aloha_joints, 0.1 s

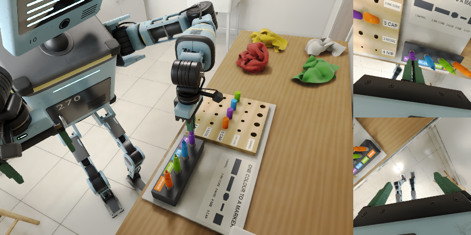R joints 150 42 -89 104 -65 103 -115, 459 -197 290, 0 0 -100, 0 -100 0, 110. L joints 142 40 -105 102 104 -85 83, 520 198 149, 1 0 -100, 41 -91 0, 4. Torso joints 337. Base. Camera 910 -143 702, -58 42 -70, 66 75 -9
[2.475, 0.701, -1.833, 1.772, 1.812, -1.486, 1.445, 0.04, 2.616, 0.736, -1.558, 1.817, -1.128, 1.805, -2.006, 1.00, 0.337, 0.000, 0.000, 0.000]

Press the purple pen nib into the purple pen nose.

[2.472, 0.701, -1.834, 1.774, 1.813, -1.491, 1.446, 0.00, 2.618, 0.735, -1.558, 1.815, -1.127, 1.806, -2.006, 1.00, 0.336, 0.000, 0.000, 0.000]
